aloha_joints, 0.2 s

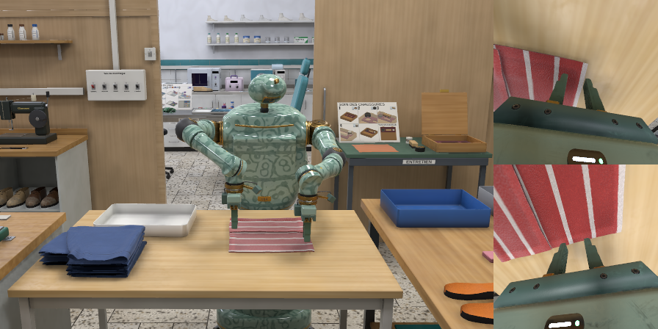R joints 117 16 -124 75 -89 79 -62, 589 -113 869, 0 0 -100, 100 1 0, 32. L joints 91 10 -74 42 108 -109 -23, 668 140 851, 1 -1 -100, 100 1 1, 32. Torso joints 241. Base. Camera 2316 -27 1490, -97 -2 -23, -2 100 -1
[1.586, 0.169, -1.297, 0.735, 1.882, -1.908, -0.410, 0.29, 2.044, 0.272, -2.157, 1.312, -1.558, 1.374, -1.088, 0.30, 0.241, 0.000, 0.000, 0.000]

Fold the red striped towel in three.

[1.586, 0.169, -1.297, 0.734, 1.882, -1.908, -0.411, 0.29, 1.974, 0.180, -2.154, 1.057, -1.529, 1.424, -1.247, 0.30, 0.241, 0.000, 0.000, 0.000]
